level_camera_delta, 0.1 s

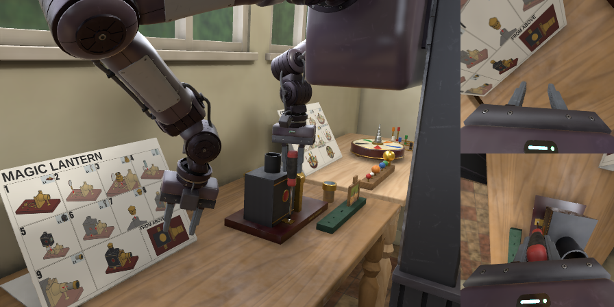R 179 302 1027, 2 100 0, -94 2 35, 29. L -101 358 756, -24 95 21, 96 21 18, 44. Base. Camera 1292, 0 25 97, 100 -2 0

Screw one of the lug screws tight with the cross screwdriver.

R500504500499552500471 L500500500 B500500500
